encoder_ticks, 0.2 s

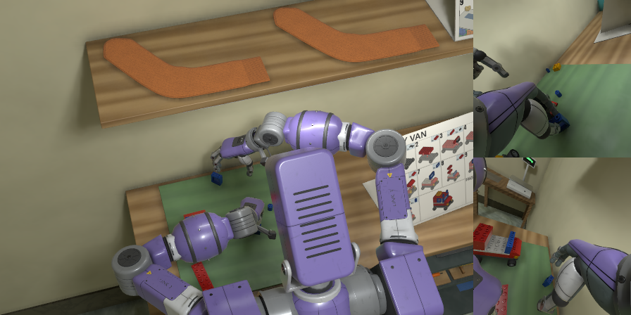R joints 138 21 -109 82 110 -43 -4, 588 44 947, 0 0 -100, 49 87 0, 75, tips 15 2 124, 24 91 125, 6 92 125, -10 40 66. L joints 100 40 -84 126 38 -72 60, 463 17 831, 3 -1 -100, -87 49 -4, 12, tips 15 -32 125, 24 -60 125, 7 -59 126, -10 -40 65. Torso joints 347. Base. Camera -371 313 2361, 57 -16 -81, -28 -96 0
3620,2286,810,2983,3295,1559,1997,75,15,2,124,24,91,125,6,92,125,-10,40,66,3185,2498,1091,3483,2480,1229,2732,12,15,-32,125,24,-60,125,7,-59,126,-10,-40,65,347,0,0,2048

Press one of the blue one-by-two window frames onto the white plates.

3620,2286,810,2983,3295,1559,1997,75,15,2,124,24,91,125,6,92,125,-10,40,65,3186,2498,1092,3484,2482,1229,2731,0,17,-48,120,23,-54,123,6,-51,123,-10,-40,63,347,0,0,2048
